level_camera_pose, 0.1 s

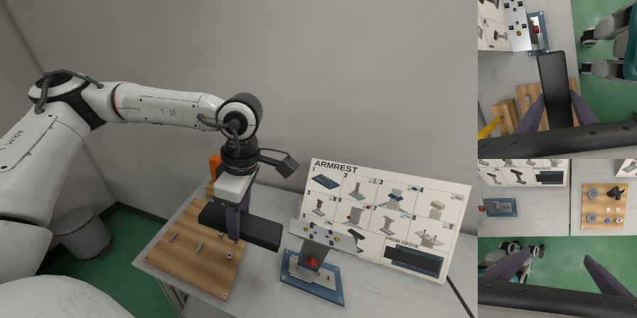R 461 226 -37, 0 100 0, 87 0 -49, 128. L 1 332 243, -1 100 0, -36 0 -93, 57. Base. Head 30 32. Camera 557, 0 53 85, 100 0 0
R615557241500600500587500451128 L500583311499600500464500407057 B500500500 E500500

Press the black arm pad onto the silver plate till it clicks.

L513579310500600500463500407047 E499500
